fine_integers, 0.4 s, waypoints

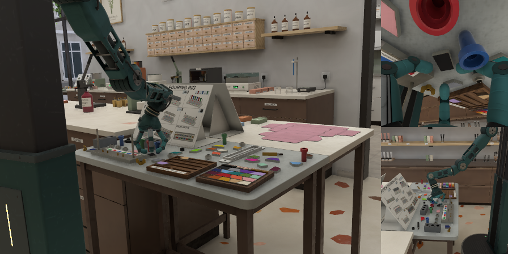R 488 68 18, -25 -19 -95, 13 -98 16, 43, tips 0 -30 137, 26 15 136, -26 15 136. Base. Camera -617 -717 362, 86 47 -18, 47 -88 -5
48760,6773,1767,29357,1576,-3961,4330,0,-3006,13662,2557,1476,13631,-2621,1513,13627,0,0,0

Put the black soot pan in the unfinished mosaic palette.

48726,6729,981,29329,1930,-3886,4314,0,-3010,13654,2570,1469,13624,-2637,1507,13620,2,0,0
